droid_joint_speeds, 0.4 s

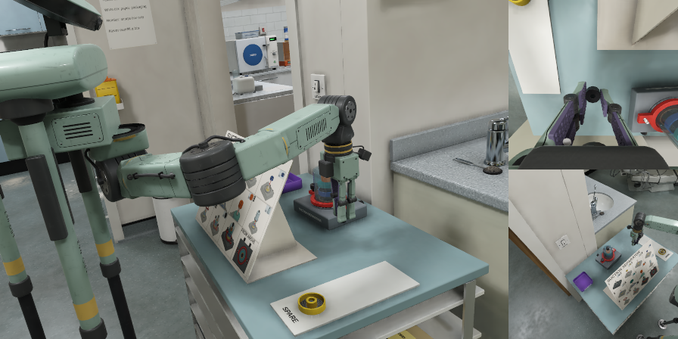R joints 64 100 -84 102 -79 93 26, 717 -101 113, 0 1 -100, -22 98 1, 23. Torso joints 607. Base. Camera 382 -971 547, 14 94 -32, 97 -19 -12

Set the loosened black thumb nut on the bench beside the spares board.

[0.41, -0.22, -0.16, 0.20, -0.24, -0.12, -1.01, 0.89, 0.000, 0.000, 0.000, 0.000]
